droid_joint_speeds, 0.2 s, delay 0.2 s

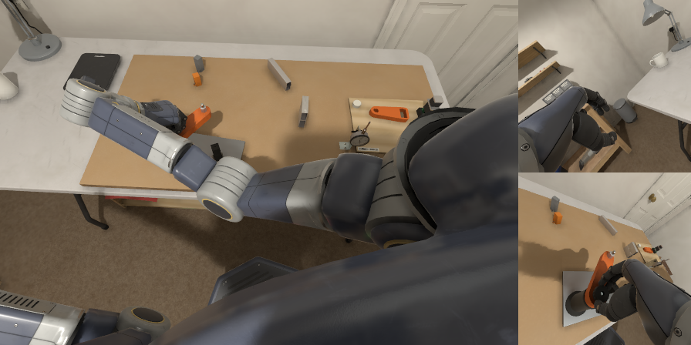R joints -39 56 5 44 -41 -108 99, 555 4 164, 0 0 -100, 29 -96 0, 26, tips 15 26 124, 24 67 125, 6 68 125, -10 42 56, -22 42 51. L joints -3 11 46 111 5 -53 -13, 471 486 231, 42 29 -86, -70 -50 -51, 40, tips 15 -19 125, 24 -74 125, 6 -74 126, -10 -40 66, -21 -39 59. Torso joints 620. Base. Head -27 63. Camera 90 -27 708, 40 -21 -89, -46 -89 0

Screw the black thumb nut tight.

[0.00, 0.01, 0.00, -0.01, 0.00, 0.00, 0.01, 0.88, 0.001, -0.022, 0.009, 0.002, 0.011, 0.000, 0.000, 0.005, 0.005, 0.000, 0.000, 0.000, 0.000, 0.000, 0.000, 0.00, 0.00, 0.00, -0.01, 0.00, 0.00, -0.01, 0.58, 0.000, 0.000, 0.000, 0.000, 0.000, 0.000, 0.000, 0.000, 0.000, 0.000, 0.000, 0.000, 0.000, 0.000, 0.000, 0.000, 0.000, 0.000, 0.00, 0.00, 0.00]
